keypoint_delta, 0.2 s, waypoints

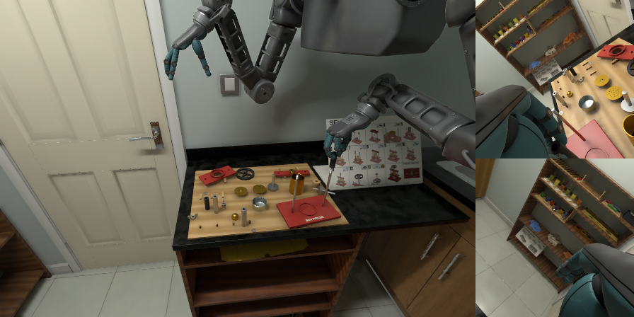R -152 124 722, 0 100 0, -94 0 -34, 96, tips 15 -12 123, 21 106 124, 4 106 125, -13 107 122. L 305 355 612, -1 100 -3, 98 2 20, 8, tips 16 -34 124, 25 -57 126, 6 -57 125, -10 -43 56. Base. Camera 1465, -1 51 86, 100 2 0

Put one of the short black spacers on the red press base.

R500500500 L505504501485499498501499502t501489496i498507498m500505497r500500500 B500500500
